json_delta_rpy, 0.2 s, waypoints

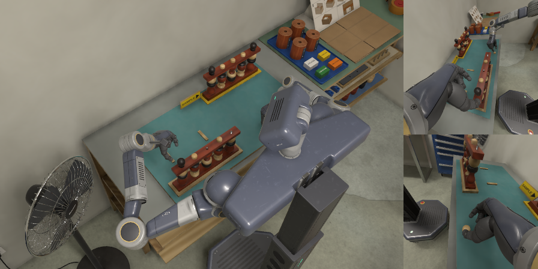R 375 -372 73, -37 19 -91, 43 90 1, 21, tips 15 22 125, 15 72 126, 6 43 74, -10 40 66, -22 39 60. L 405 176 355, -33 -24 -91, -57 82 -1, 35, tips 15 -13 124, 15 -82 125, 6 -43 74, -10 -40 66, -21 -39 60. Base. Camera -302 617 1650, 44 -36 -82, -63 -78 1

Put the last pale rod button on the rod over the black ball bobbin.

{"right": {"position": {"x": 0.4, "y": -1.8, "z": -14.7}, "rotation": {"roll": -0.5, "pitch": -0.1, "yaw": 0.5}, "thumb": {"thumb_x": -0.2, "thumb_y": -0.2, "thumb_z": 0.0}, "index": {"index_x": -0.1, "index_y": -0.3, "index_z": 0.0}, "middle": {"middle_x": -0.1, "middle_y": 0.0, "middle_z": -0.4}, "ring": {"ring_x": 0.0, "ring_y": 0.0, "ring_z": 0.1}, "little": {"little_x": 0.1, "little_y": 0.1, "little_z": 0.0}}, "left": {"position": {"x": -0.1, "y": 0.4, "z": -0.1}, "thumb": {"thumb_x": 0.1, "thumb_y": 0.8, "thumb_z": 0.0}, "index": {"index_x": 0.0, "index_y": -0.2, "index_z": 0.0}, "middle": {"middle_x": 0.0, "middle_y": 0.0, "middle_z": 0.1}, "ring": {"ring_x": 0.0, "ring_y": 0.1, "ring_z": -0.3}, "little": {"little_x": 0.2, "little_y": 0.0, "little_z": 0.1}}}
